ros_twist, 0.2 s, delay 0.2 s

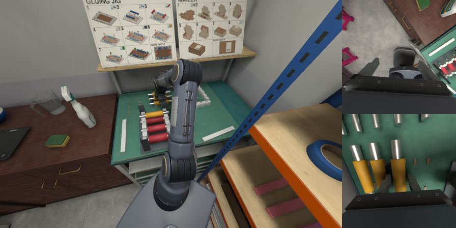R 422 -580 32, 16 -16 -97, -69 69 -23, 46. L 458 145 392, 0 0 -100, 0 -100 0, 110. Base. Head -58 49. Camera 14 -68 639, 35 -56 -75, -85 -53 0

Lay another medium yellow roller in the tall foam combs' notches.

right_twist: {linear: {x: 0.000, y: 0.000, z: 0.000}, angular: {x: 0.00, y: 0.00, z: 0.00}}
right_gripper: {position: 0.022}
left_twist: {linear: {x: 0.000, y: 0.000, z: 0.000}, angular: {x: 0.00, y: 0.00, z: 0.00}}
left_gripper: {position: 0.110}
cmd_vel: {linear: {x: 0.000, y: 0.000}, angular: {z: 0.00}}
head: {pan: 0.00, tilt: 0.00}
